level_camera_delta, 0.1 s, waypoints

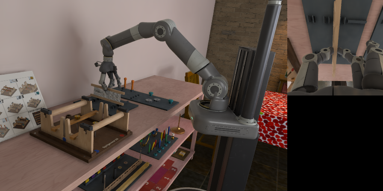R -201 422 1434, 1 100 0, 52 -1 85, 4, tips 0 -15 175, 30 102 174, 0 13 177, -30 94 176. Base. Camera 543, 3 30 95, 100 -9 0

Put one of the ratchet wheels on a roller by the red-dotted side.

R498516498502500500496t500526487i500500500m500461475r500500500 B500500500
